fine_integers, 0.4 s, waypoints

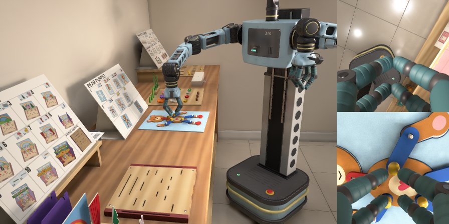R 605 -159 823, 2 2 -100, -78 63 0, 9, tips 19 -12 131, 19 13 131, -19 13 131, -19 -14 131. L 340 354 1004, 0 0 -100, 91 -41 0, 0, tips 19 6 130, 19 -7 130, -19 -8 130, -19 5 131. Base. Camera 1370 917 1343, -52 -77 -37, -81 58 -7
60464,-15940,82260,-13408,28111,190,944,1858,-1248,13101,1857,1316,13119,-1857,1341,13091,-1857,-1365,13079,34003,35432,100438,-26341,-17117,58,0,1860,649,13009,1857,-669,13012,-1857,-809,13044,-1857,517,13052,0,0,0

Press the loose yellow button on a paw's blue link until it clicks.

60489,-15943,81515,-13410,28112,188,48,1858,-430,13106,1857,533,13122,-1857,583,13093,-1857,-737,13081,34014,35456,100426,-26339,-17115,57,0,1860,458,12959,1857,-320,12900,-1857,-485,12937,-1857,109,12848,-6,-4,-1
